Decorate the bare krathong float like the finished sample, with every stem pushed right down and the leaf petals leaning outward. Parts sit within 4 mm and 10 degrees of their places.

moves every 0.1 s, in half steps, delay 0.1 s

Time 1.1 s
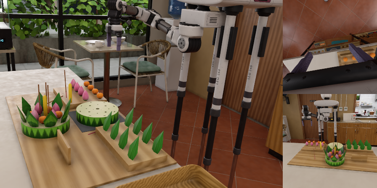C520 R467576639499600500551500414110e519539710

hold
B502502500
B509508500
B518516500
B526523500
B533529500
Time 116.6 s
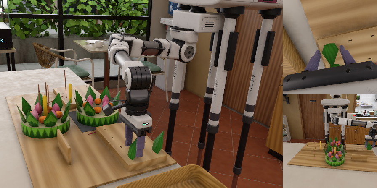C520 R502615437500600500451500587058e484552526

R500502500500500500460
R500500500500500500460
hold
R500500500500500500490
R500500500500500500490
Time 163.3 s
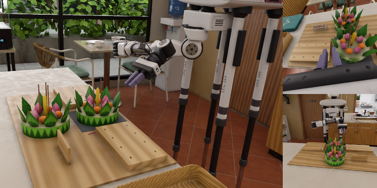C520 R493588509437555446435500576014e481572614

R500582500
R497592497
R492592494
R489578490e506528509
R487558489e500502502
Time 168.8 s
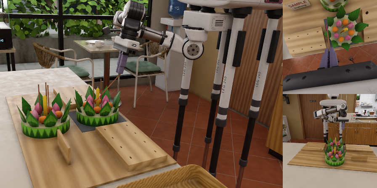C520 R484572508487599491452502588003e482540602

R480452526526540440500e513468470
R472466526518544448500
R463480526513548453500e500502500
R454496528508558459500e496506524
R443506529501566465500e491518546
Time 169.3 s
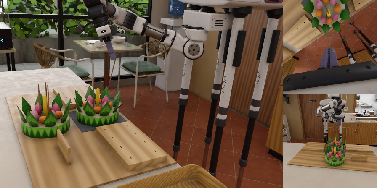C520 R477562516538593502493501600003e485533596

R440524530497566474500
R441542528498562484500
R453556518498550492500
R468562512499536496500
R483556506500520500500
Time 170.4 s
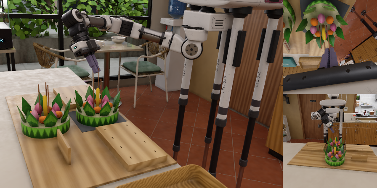C520 R461579523546584472551501586003e482544615

R497508503
R495510503
R497510503
R500510500
R503510497
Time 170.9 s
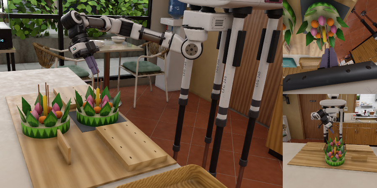C520 R460580524546584473550500586003e482545615

R503510497
R501510498
R500500500
hold
hold
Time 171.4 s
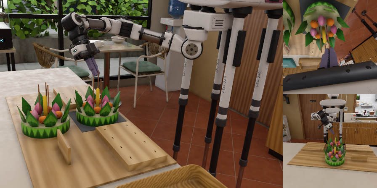C520 R461582523546584472550501586003e482545615

hold
R500500500
hold
R500498500
R500488500
R500478500
R500484500
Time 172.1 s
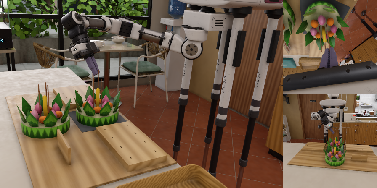C520 R461580523546584473550501586003e482545615

hold
hold
hold
R500504500
R498508500
R498512500
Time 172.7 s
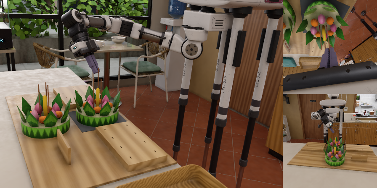C520 R461579523546584473550500586003e482544615

R500512500
R503510497
R503510497
R503510497
R502510500
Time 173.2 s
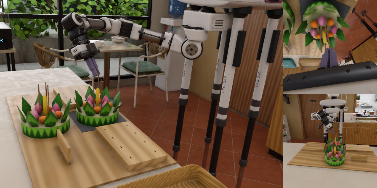C520 R461582523546584473550500586003e482545615

R500512500
R498512500
R500512500
R500512500
R500512502
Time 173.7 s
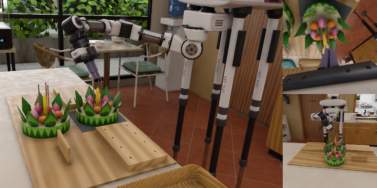C520 R461585523546584473550500586003e481547615

R500510502
R500508500
hold
hold
hold
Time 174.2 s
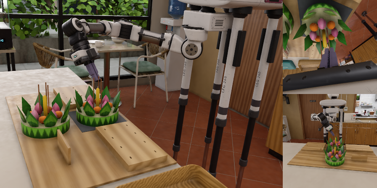C520 R461587523546584473550500586003e481548616

hold
hold
R500500500500500500511
hold
hold
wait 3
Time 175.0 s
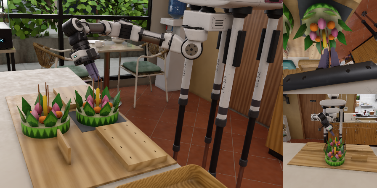C520 R461587523546584473550500586014e481548616

hold
R500490500
R498472500
R503454503501500504500
R508440508504500509536
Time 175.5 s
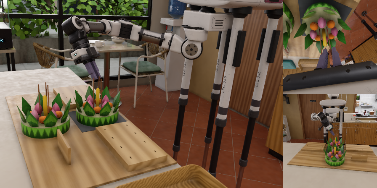C520 R461585523546584472550500586014e481546615

R520440520515500527500
R529446534529500550500e532404521
R538458542533500557500e533418523
R538468542530500552500e521454519
R531486531520500536500e512478513
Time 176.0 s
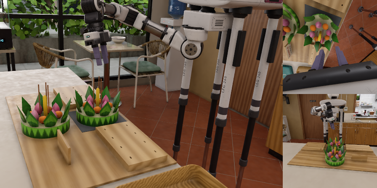C520 R467570530517598490551500586041e488528620

R520504520511500518500e507490511
R511510510505500505500
R505506503
R502502500500500500500
hold
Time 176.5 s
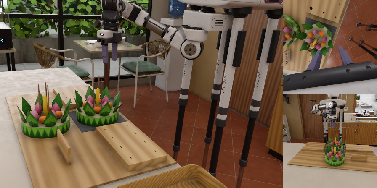C520 R472570534500600500551500586050e489525622

hold
hold
hold
hold
hold
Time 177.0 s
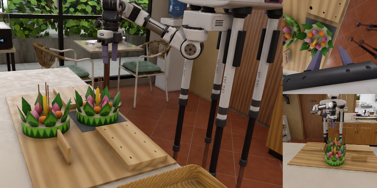C520 R473570534500600500551500586050e490525622

hold
hold
hold
hold
hold
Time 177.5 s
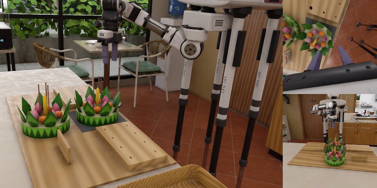C520 R473570534500600500551500586050e489525622

done
